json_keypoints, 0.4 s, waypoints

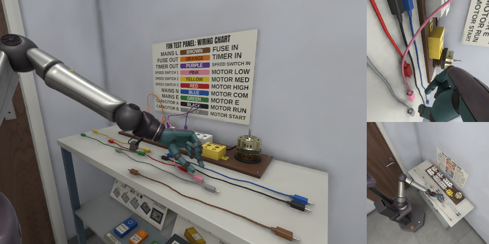R 513 -280 44, -9 -78 -61, 99 -11 0, 12, tips 15 28 124, 15 66 126, 6 43 74, -10 40 66, -22 39 60. Base. Camera 106 -543 302, 77 59 -25, 60 -80 0
{"arm": {"points": [523.5, -185.7, 118.1, 497.4, -278.2, 44.5, 528.9, -281.6, 44.4], "thumb": [15.0, 27.8, 124.3], "index": [15.0, 66.0, 125.6], "middle": [6.1, 43.1, 73.8], "ring": [-10.0, 40.2, 66.0], "little": [-21.7, 39.1, 59.7]}, "base": [0.0, 0.0, 0.000]}

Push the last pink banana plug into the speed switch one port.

{"arm": {"points": [522.6, -187.9, 92.2, 496.6, -280.5, 18.6, 528.1, -283.8, 18.6], "thumb": [14.5, 28.1, 124.3], "index": [14.8, 65.5, 125.5], "middle": [5.8, 43.5, 73.6], "ring": [-10.0, 40.2, 65.5], "little": [-21.5, 39.2, 59.7]}, "base": [0.1, 0.0, 0.000]}
